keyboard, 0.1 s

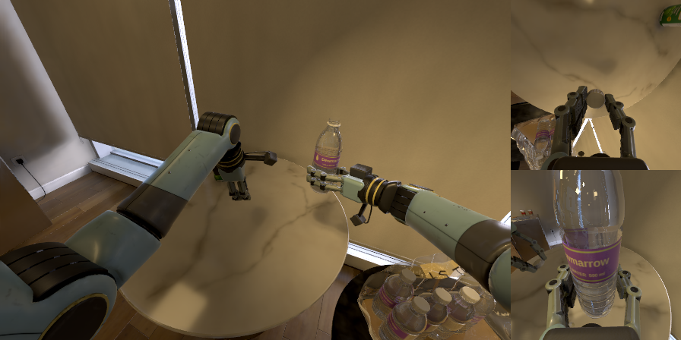R 171 314 476, -58 17 79, 81 1 59, 52. L -35 371 455, 16 93 34, 4 -35 94, 30. Head 25 33. Camera 1351, 0 55 84, 100 0 0

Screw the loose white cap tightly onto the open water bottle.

R> x4 L> d14 r15 w8 k1 q4 l1 x10
